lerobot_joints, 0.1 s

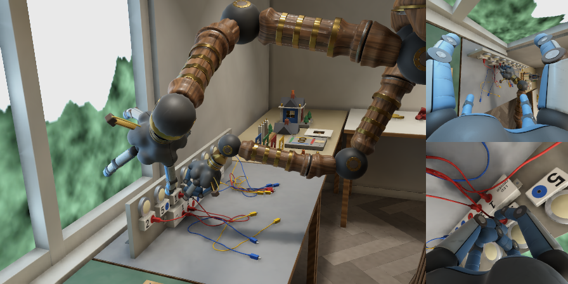R joints -53 27 42 83 -25 -64 11, 827 14 110, 64 0 -77, 77 0 64, 0, tips 0 18 151, 10 -6 172, 0 -24 110, -10 -6 172. L joints -5 103 112 104 -61 -113 57, 705 455 438, 61 -61 -51, 56 -13 82, 195, tips 0 110 179, 110 0 179, 0 -110 179, -110 0 179. Torso joints 424. Base. Camera 186 1275 747, 37 -88 -29, -93 -38 -3
{"right_j1.pos": -52.8, "right_j2.pos": 27.1, "right_j3.pos": 41.7, "right_j4.pos": 82.7, "right_j5.pos": -25.3, "right_j6.pos": -63.9, "right_j7.pos": 11.0, "right_grip.pos": 0, "right_thumb_x.pos": 0.0, "right_thumb_y.pos": 17.9, "right_thumb_z.pos": 150.7, "right_index_x.pos": 10.2, "right_index_y.pos": -5.5, "right_index_z.pos": 172.5, "right_middle_x.pos": 0.0, "right_middle_y.pos": -24.1, "right_middle_z.pos": 109.9, "right_ring_x.pos": -10.2, "right_ring_y.pos": -5.8, "right_ring_z.pos": 172.4, "left_j1.pos": -4.8, "left_j2.pos": 102.9, "left_j3.pos": 111.6, "left_j4.pos": 104.1, "left_j5.pos": -61.0, "left_j6.pos": -113.5, "left_j7.pos": 57.5, "left_grip.pos": 100, "left_thumb_x.pos": 0.0, "left_thumb_y.pos": 109.7, "left_thumb_z.pos": 178.8, "left_index_x.pos": 109.8, "left_index_y.pos": 0.0, "left_index_z.pos": 178.8, "left_middle_x.pos": 0.0, "left_middle_y.pos": -109.8, "left_middle_z.pos": 178.8, "left_ring_x.pos": -109.8, "left_ring_y.pos": 0.0, "left_ring_z.pos": 178.8, "t1.pos": 423.6, "forward.pos": 0.0, "left.pos": 0.0, "turn_left.pos": 0.0}

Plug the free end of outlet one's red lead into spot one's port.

{"right_j1.pos": -52.9, "right_j2.pos": 26.9, "right_j3.pos": 41.7, "right_j4.pos": 82.8, "right_j5.pos": -25.4, "right_j6.pos": -63.5, "right_j7.pos": 11.3, "right_grip.pos": 0, "right_thumb_x.pos": 0.0, "right_thumb_y.pos": 22.5, "right_thumb_z.pos": 146.1, "right_index_x.pos": -6.0, "right_index_y.pos": -0.2, "right_index_z.pos": 162.3, "right_middle_x.pos": 0.0, "right_middle_y.pos": -26.2, "right_middle_z.pos": 113.7, "right_ring_x.pos": 7.8, "right_ring_y.pos": 0.2, "right_ring_z.pos": 161.4, "left_j1.pos": -4.8, "left_j2.pos": 103.0, "left_j3.pos": 111.6, "left_j4.pos": 104.2, "left_j5.pos": -61.1, "left_j6.pos": -113.6, "left_j7.pos": 57.4, "left_grip.pos": 100, "left_thumb_x.pos": 0.0, "left_thumb_y.pos": 109.7, "left_thumb_z.pos": 178.8, "left_index_x.pos": 109.8, "left_index_y.pos": 0.0, "left_index_z.pos": 178.8, "left_middle_x.pos": 0.0, "left_middle_y.pos": -109.8, "left_middle_z.pos": 178.8, "left_ring_x.pos": -109.8, "left_ring_y.pos": 0.0, "left_ring_z.pos": 178.8, "t1.pos": 423.8, "forward.pos": 0.1, "left.pos": 0.0, "turn_left.pos": 0.0}
